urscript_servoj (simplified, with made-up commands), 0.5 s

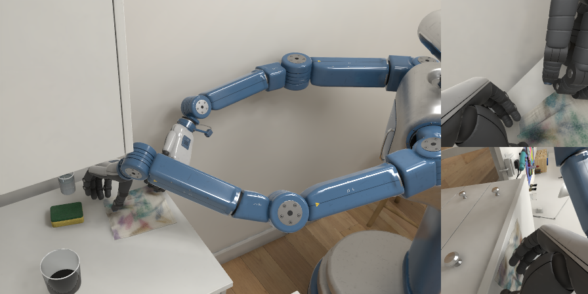R joints 88 -7 -90 45 120 -37 -98, 918 344 34, 64 35 -69, -47 88 1, 45, tips 22 35 177, 30 104 178, 6 98 178, -18 99 172, -39 102 155. L joints 72 32 -31 45 60 -72 -48, 1018 477 36, 19 16 -97, -76 64 -5, 42, tips 21 -35 177, 30 -98 178, 6 -98 178, -18 -99 172, -39 -102 155. Torso joints 225. Camera 465 1551 1206, 15 -77 -62, -97 -23 5
right: servoj([1.5344, -0.1138, -1.5752, 0.7935, 2.0905, -0.6531, -1.7190])
right: rq_move(170)
right: set_thumb([0.022, 0.035, 0.177])
right: set_index([0.030, 0.104, 0.178])
right: set_middle([0.006, 0.098, 0.178])
right: set_ring([-0.018, 0.099, 0.172])
right: set_little([-0.039, 0.102, 0.155])
left: servoj([1.2652, 0.5540, -0.5488, 0.7927, 1.0542, -1.2527, -0.8293])
left: rq_move(177)
left: set_thumb([0.021, -0.035, 0.177])
left: set_index([0.030, -0.098, 0.178])
left: set_middle([0.006, -0.098, 0.178])
left: set_ring([-0.018, -0.099, 0.172])
left: set_little([-0.039, -0.102, 0.155])
set_torso([0.225])

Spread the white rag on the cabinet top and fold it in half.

right: servoj([1.5505, -0.1934, -1.5181, 0.7500, 2.0949, -0.7454, -1.7675])
right: rq_move(175)
right: set_thumb([0.022, 0.034, 0.176])
right: set_index([0.030, 0.098, 0.178])
left: servoj([1.3443, 0.5943, -0.5418, 0.7432, 1.1685, -1.4330, -0.9208])
left: set_middle([0.006, -0.099, 0.178])
